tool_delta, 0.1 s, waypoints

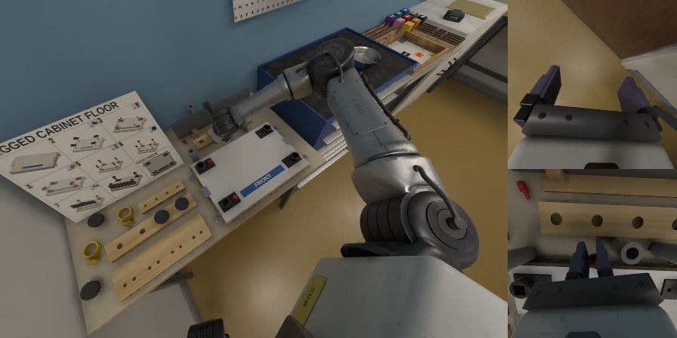R -148 563 463, -32 86 40, 67 -9 74, 15. L -163 1078 -398, -3 84 -54, -92 19 34, 94. Base. Head -51 62. Camera 1471, 0 88 47, 100 0 0

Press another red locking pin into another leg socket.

R458523460525501465499 L499500500501500498500 B500500500 E501500
